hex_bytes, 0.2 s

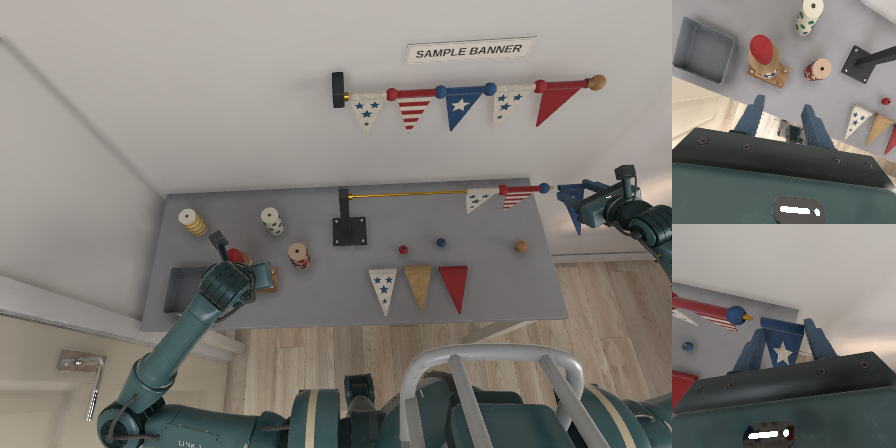R 525 773 430, -15 66 74, 90 -22 37, 55. L -221 748 225, -7 94 35, 98 0 21, 52. Base. Camera 990, -5 91 42, 100 5 0

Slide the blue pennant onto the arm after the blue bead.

80D80680980D81E80487C800800800800800800873800800800
